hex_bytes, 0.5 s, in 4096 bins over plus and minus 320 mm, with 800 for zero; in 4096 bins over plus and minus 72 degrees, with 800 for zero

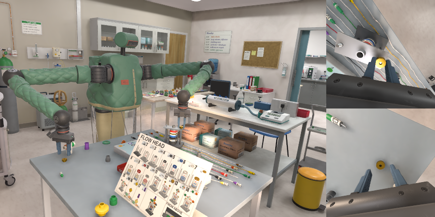R -534 589 1249, 1 100 0, -97 1 23, 50. L 151 491 1554, 0 100 0, 99 0 -15, 25. Base. Camera 642, 1 23 97, 100 -5 0

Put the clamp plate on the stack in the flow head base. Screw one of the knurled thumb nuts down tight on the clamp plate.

8008008008008008008B88008008007FF801676A2C800800800
